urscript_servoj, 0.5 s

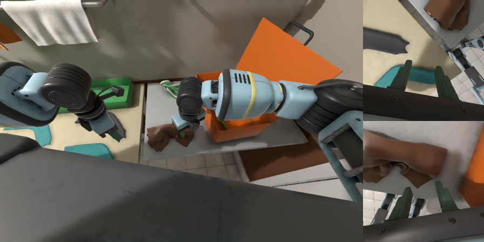R joints 109 10 -96 100 82 -85 51, 417 23 863, 0 -1 -100, 65 -76 1, 44. L joints 93 69 -68 140 85 -97 28, 337 276 926, 1 0 -100, -66 -75 -1, 44. Torso joints 416. Base. Head 9 57. Camera 178 11 1309, 53 9 -84, 16 -99 0
servoj([1.8988, 0.1738, -1.6696, 1.7462, 1.4298, -1.4851, 0.8824]) # right
rq_move(152) # right
servoj([1.6271, 1.1976, -1.1948, 2.4441, 1.4805, -1.6843, 0.4885]) # left
rq_move(153) # left
set_torso([0.416])
set_base([0.000, 0.000, 0.0000])
set_head([0.1622, 0.9990])

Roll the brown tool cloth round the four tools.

servoj([1.8747, 0.1715, -1.6912, 1.7674, 1.3982, -1.4676, 1.2598]) # right
rq_move(153) # right
servoj([1.5991, 1.1036, -1.2157, 2.4415, 1.4247, -1.7008, 0.9251]) # left
set_torso([0.414])
set_base([0.000, 0.000, 0.0001])
set_head([0.1611, 0.9990])
